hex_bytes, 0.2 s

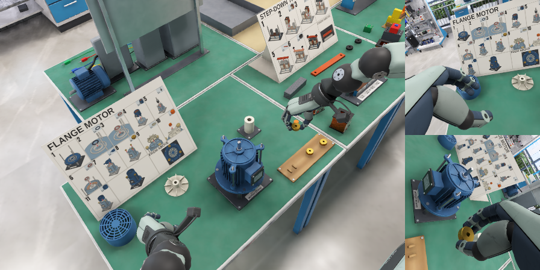R 206 685 580, 0 100 0, -98 0 21, 18, tips 12 23 104, 20 54 106, 5 54 105, -8 36 47. L -154 673 293, 21 86 47, 91 0 -41, 38, tips 13 -14 104, 20 -65 106, 5 -65 106, -8 -34 56. Base. Camera 902, -7 77 64, 100 10 0

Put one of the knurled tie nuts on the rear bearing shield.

8478828038037F84CDF68800800800800800800800800800800800800800800800800800800868800800800800800800800800800800800800800800800
